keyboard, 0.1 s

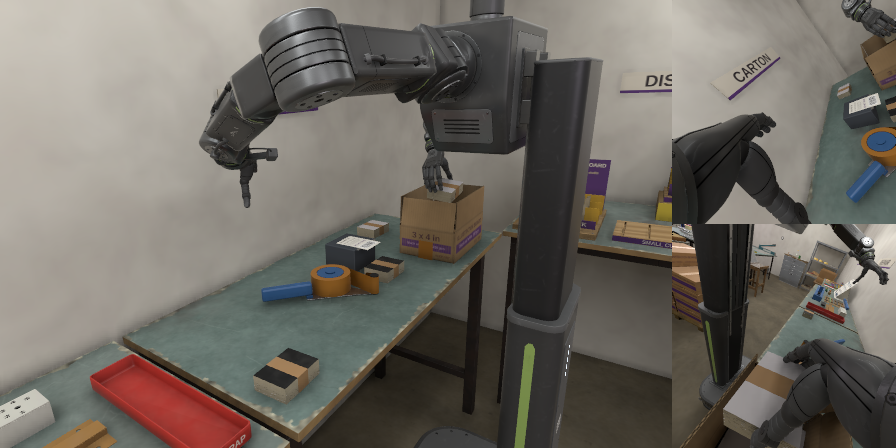R 324 299 1306, 31 93 -19, -57 2 -82, 81, tips 13 -14 101, 18 87 105, 3 94 104, -12 95 100, -25 83 89. L -192 201 905, -2 94 35, 6 35 -94, 81, tips 12 29 91, 18 -107 92, 3 -108 94, -11 -108 90, -25 -103 72. Base. Camera 531, -1 30 95, 100 4 0

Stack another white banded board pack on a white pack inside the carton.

R> d1 f23 s3 x3 thumb -1 -2 0 little 0 -1 1
